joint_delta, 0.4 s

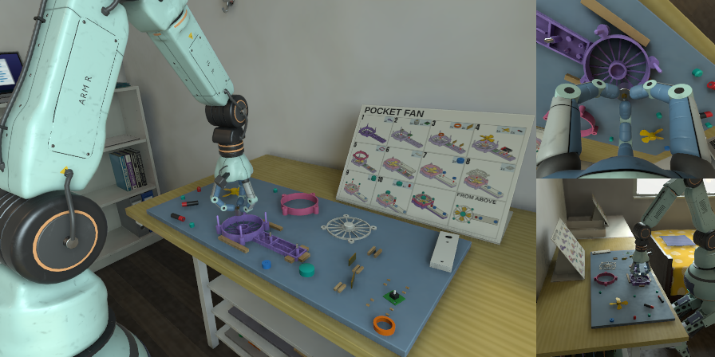R joints -11 10 121 -3 37 -77, 373 77 68, 1 1 -100, 1 100 1, 17, tips 0 -18 132, 13 7 132, -15 8 133. Torso joints 147. Base. Camera -111 -498 441, 67 64 -37, 67 -74 -6

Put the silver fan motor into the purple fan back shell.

R523515520496471486485t500503498i497498498m503496498 B500500500
